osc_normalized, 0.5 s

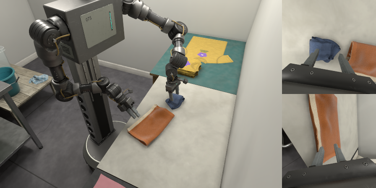R 374 -42 882, 70 11 -71, 70 11 71, 33. L 474 249 888, 16 7 -98, 0 -100 -7, 64. Base. Camera 913 -632 1772, -48 57 -67, 79 62 -3

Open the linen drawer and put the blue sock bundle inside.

[0.000, 0.000, 0.000, 0.000, 0.000, 0.000, 0.41, -0.013, -0.059, -0.242, 0.112, 0.123, -0.216, -0.45, 0.000, 0.000, 0.000]
